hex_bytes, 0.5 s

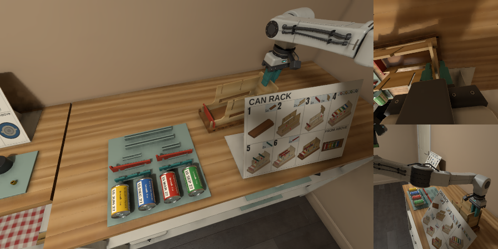R 340 440 573, 0 100 0, 95 0 32, 22. Base. Camera 607, 0 79 62, 100 0 0

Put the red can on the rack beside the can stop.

78A703527800800800C3A800800800
